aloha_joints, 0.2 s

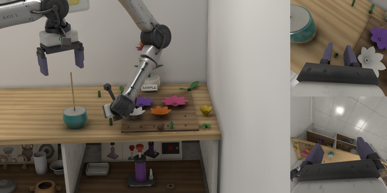R joints 76 35 -76 105 81 -98 68, 505 -139 493, 0 0 -100, 0 -100 0, 94. L joints 5 38 -78 86 68 -88 45, 12 239 65, -86 8 -50, 10 100 0, 34. Torso joints 594. Base. Camera 1715 -580 927, -80 46 -39, 52 86 -3
[0.091, 0.663, -1.366, 1.506, 1.181, -1.543, 0.781, 0.36, 1.334, 0.618, -1.332, 1.840, 1.410, -1.716, 1.187, 1.00, 0.594, 0.000, 0.000, 0.000]

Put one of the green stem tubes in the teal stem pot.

[0.089, 0.624, -1.365, 1.411, 1.179, -1.515, 0.723, 0.36, 1.334, 0.617, -1.332, 1.839, 1.410, -1.716, 1.187, 1.00, 0.594, 0.000, 0.000, 0.000]
